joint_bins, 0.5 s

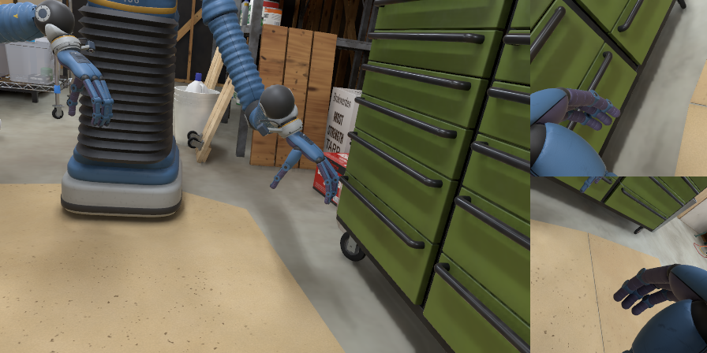R joints 69 40 -65 121 44 -67 24, 639 -34 465, 0 0 -100, 67 74 0, 102, tips 15 -17 141, 23 100 142, 6 100 142, -10 101 138. L joints 37 27 -6 97 -5 -93 63, 762 498 345, 0 0 -100, -50 -87 0, 116, tips 15 30 137, 23 -115 141, 6 -114 141, -10 -115 135. Torso joints 73. Camera 1689 177 692, -92 22 -31, 19 97 13

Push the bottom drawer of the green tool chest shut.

done
